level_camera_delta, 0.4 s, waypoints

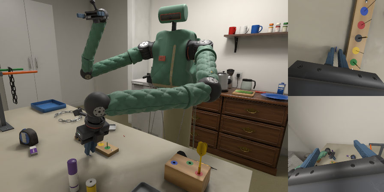R -315 -210 1027, -13 17 -98, -99 7 15, 110. L -203 364 582, -24 95 21, 65 0 76, 13. Camera 1210, 0 24 97, 100 -2 0

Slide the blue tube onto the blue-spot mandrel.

R500500500500500500500 L513495489539500546500
